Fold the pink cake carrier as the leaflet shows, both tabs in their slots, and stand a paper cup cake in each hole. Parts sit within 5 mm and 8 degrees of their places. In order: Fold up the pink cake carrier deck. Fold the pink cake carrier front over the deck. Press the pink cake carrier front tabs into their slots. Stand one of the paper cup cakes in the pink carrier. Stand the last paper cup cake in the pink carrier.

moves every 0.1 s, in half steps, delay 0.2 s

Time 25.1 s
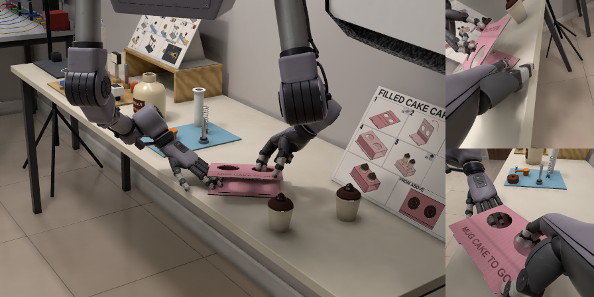C523 R539682630460585465461519590069t516504624i524588626m505588625r489540566l473538560e548608553 L481706649506600499408506539050t569413586i531354593m505342596r479352593l455376583e426619603

Ll499497494
R499506498496500495500t499502501 Li500503504l499497493
R502518493489498485500t499502500 Ll499497493
R501526489483496474500i500498500m500497500 Li500504505l499496492
R496522489482494470500t500503500i500496500m500496500 Ll499496492
R493516492485492471500t500506500m500495500 Ll499496491
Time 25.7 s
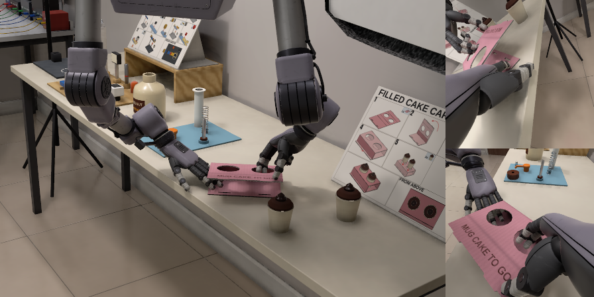C523 R540684629467586460462527589067t515506625i524588626m505588625r489540566l473538560e540611556 L481706649506600499408506539050t569413586i531354593m505342596r479351593l455375581e426619603

R492512494487494477500t500504500i500496500m500495500 Ll499496492
R492508494489494485500t500504500i500496500m500495500 Ll499497492
R493506492495496489500t500504500i500495500m500495500 Ll499497493
R493506492501498496500t500504500i500495500 Li499504505l499498493
R496508493509498501500t500504500i500500499
